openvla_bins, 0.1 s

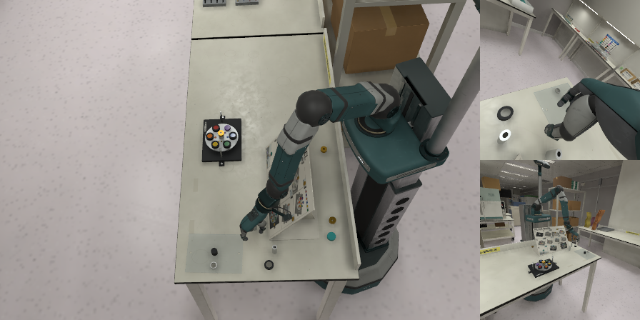R 48 267 1646, 10 59 80, -90 40 -18, 28, tips 15 17 124, 15 77 126, 6 43 74. Base. Camera 2565, -6 -52 -85

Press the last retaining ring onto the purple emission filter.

137 142 124 129 121 119 74 128 128 128 128 128 128 128 128 128 128 128 128
